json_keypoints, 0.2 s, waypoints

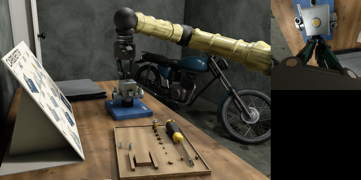R 713 -281 930, 0 0 -100, 99 -15 0, 8. Camera 746 655 1164, -8 -96 -28, -100 8 1
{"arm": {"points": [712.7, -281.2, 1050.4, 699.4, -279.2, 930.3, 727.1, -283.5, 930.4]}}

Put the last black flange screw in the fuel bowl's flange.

{"arm": {"points": [712.0, -281.4, 1052.9, 702.8, -279.3, 932.8, 722.9, -282.4, 932.9]}}
